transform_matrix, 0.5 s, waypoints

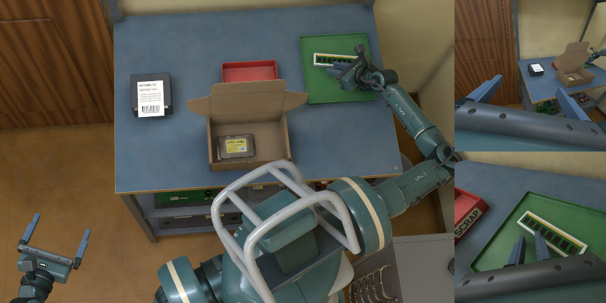R 520 -486 891, 71 24 -66, 31 -95 -1, 20. L 331 408 1166, 75 -60 -27, -65 -73 -19, 110. Base. Camera -75 190 2466, 29 -15 -94, -44 -90 1
right matrix: 0.631 0.313 0.710 0.520 0.201 -0.950 0.240 -0.486 0.749 -0.008 -0.662 0.891; gripper: 0.020
left matrix: 0.085 -0.655 0.751 0.331 -0.318 -0.732 -0.602 0.408 0.944 -0.187 -0.271 1.166; gripper: 0.110
base: 0.000 0.000 0.000

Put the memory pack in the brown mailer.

right matrix: 0.630 0.391 0.671 0.511 0.260 -0.921 0.292 -0.483 0.732 -0.010 -0.681 0.911; gripper: 0.065
left matrix: 0.086 -0.655 0.751 0.332 -0.318 -0.732 -0.602 0.408 0.944 -0.187 -0.271 1.166
